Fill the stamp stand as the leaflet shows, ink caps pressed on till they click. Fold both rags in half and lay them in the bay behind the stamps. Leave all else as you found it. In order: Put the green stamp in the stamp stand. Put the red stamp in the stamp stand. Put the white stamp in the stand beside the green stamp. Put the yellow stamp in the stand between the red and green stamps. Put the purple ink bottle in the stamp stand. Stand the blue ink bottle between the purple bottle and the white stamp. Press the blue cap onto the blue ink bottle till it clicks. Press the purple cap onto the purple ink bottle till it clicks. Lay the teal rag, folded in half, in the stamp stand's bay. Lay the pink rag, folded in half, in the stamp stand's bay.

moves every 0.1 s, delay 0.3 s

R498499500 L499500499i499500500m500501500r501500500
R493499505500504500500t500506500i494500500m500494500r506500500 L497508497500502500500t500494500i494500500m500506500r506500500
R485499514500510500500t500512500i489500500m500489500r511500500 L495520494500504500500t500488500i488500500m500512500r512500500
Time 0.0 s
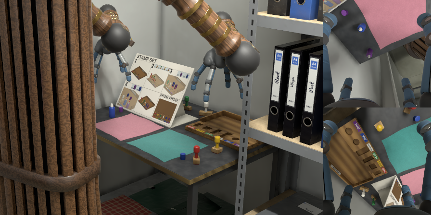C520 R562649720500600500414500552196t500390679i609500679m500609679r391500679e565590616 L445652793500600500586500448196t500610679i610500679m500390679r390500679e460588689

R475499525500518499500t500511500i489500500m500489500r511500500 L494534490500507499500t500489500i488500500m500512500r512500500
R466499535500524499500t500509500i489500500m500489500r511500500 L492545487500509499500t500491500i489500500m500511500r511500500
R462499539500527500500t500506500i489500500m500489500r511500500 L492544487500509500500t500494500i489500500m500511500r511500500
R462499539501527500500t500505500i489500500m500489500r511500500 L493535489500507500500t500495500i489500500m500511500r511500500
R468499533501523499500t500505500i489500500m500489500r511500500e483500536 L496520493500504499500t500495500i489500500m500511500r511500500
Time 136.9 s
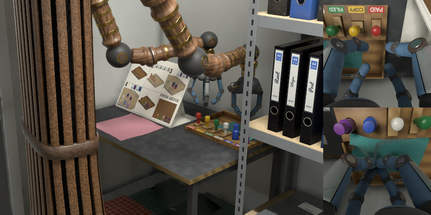C520 R598687747501600500512500599002t500489675i510499674m500510674r491499674e531603668 L557679780499600500400499506055t500537679i538500679m500463679r463500679e459618746

R498523500t500497502i504499502m499504502r495499502
R499520500501500499500t500499501i501500501m499502501r498500501
R499515499t500506496i491500494m500491494r509500495
R499508499t500512493i482501489m500483489r517501490
R499503500t500512493i483501489m500482489r517501489
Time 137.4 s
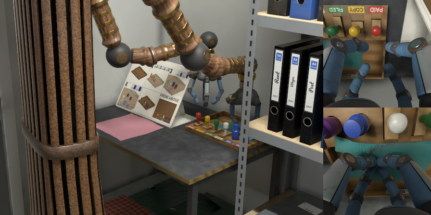C520 R598701749501600500513500599012t500484678i515499677m499515677r485499677e533600672 L557679780499600500400499506055t500537679i538500679m500463679r463500679e459618746

R499500502501499500500t500511494i483501490m501483490r517501490
R500499507501497500500t500511494i483501490r517501490
R501499512500495499500i484501490r516501490
R501499516500494499500t500510494i485501490m500485490r515501490
R501498518501494499500t500496502i504501503m500504503r496501503
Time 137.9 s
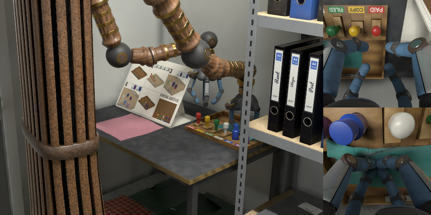C520 R597705750501600501512499599002t500488675i510499674m500510674r490499674e533599673 L557679780499600500400499506055t500537679i538500679m500463679r463500679e459618746

R501497517502494498500t500500501i499500500m500499500r501501500
R500497515502494497500t500504497i493500496m500493496r507501496
R499498510502496498500t500507497i491500495r509501495
R500498505501498499500t500505497i493500496m500493496r507501496
R499494501t500497502i506500503m500504503r495501503
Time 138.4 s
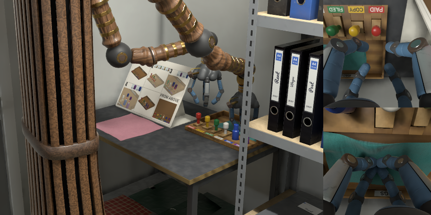C520 R599705760503600502500498600006t500486677i511500676m500512676r488499676e538589684 L557679780499600500400499506055t500537679i538500679m500463679r463500679e459618746

R499489499t500496502
R498492497t500497502
Rr498500501
R499498498
R499498498t500499500i501500500m500502500r498500500
